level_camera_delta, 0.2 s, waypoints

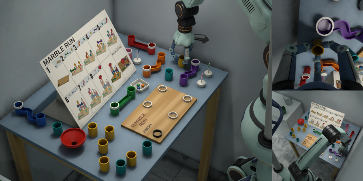R 193 1161 1581, -1 100 0, -73 0 -68, 28, tips 0 -22 145, 20 11 146, -18 11 145. Base. Camera 1202, -1 65 76, 100 1 0

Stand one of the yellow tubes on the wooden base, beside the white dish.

R500499500500500500486t500525486i467481476m530482478
